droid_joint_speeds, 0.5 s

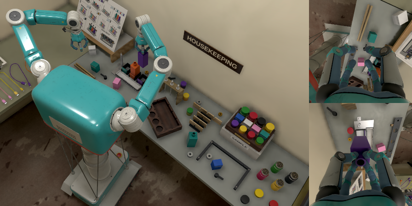R joints 102 25 -66 61 96 -102 -62, 526 -43 313, 0 0 -100, -51 86 -1, 16, tips 0 -15 123, 16 0 123, 0 14 123, -13 0 123. L joints 103 87 -89 122 -70 83 106, 374 317 270, -1 -1 -100, 61 79 -1, 35, tips 0 24 123, 24 0 123, 0 -24 123, -24 0 123. Torso joints 436. Base. Camera -500 -682 1545, 50 26 -83, 51 -86 4

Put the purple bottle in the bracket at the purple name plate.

[-0.32, -0.06, -0.18, 0.10, -0.18, 0.35, -0.10, 1.00, 0.000, 0.000, 0.002, -0.002, 0.000, 0.000, 0.000, 0.000, 0.002, 0.000, 0.000, 0.002, 0.00, 0.01, 0.00, 0.00, 0.00, 0.01, 0.01, 0.72, 0.000, 0.000, 0.000, 0.000, 0.000, 0.000, 0.000, 0.000, 0.000, 0.000, 0.000, 0.000, 0.000, 0.001, 0.000, 0.000]
